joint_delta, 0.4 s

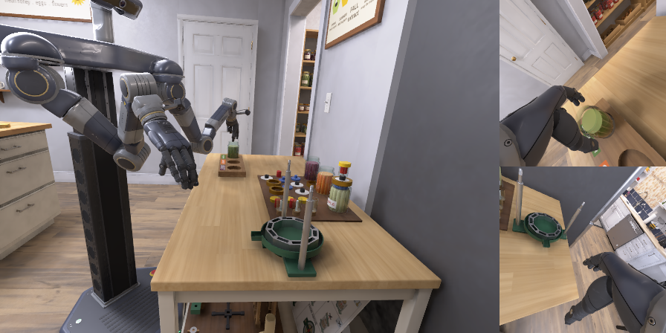R joints -62 48 50 112 -41 -98 -13, 474 -77 209, 0 0 -100, 100 0 0, 96, tips 15 -12 123, 21 106 124, 4 106 125, -13 107 122, -28 104 102. L joints 90 40 2 87 -17 -92 20, 31 726 156, 0 0 -100, 47 -88 0, 80, tips 15 2 124, 24 -94 125, 6 -93 125, -10 -42 60, -22 -40 55. Torso joints 592. Base. Camera 927 -436 406, -53 80 -28, 82 56 5

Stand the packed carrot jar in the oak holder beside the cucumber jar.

L416491473560517449496499t500498500i500500500m500500500r500501505l501501505 B500500500
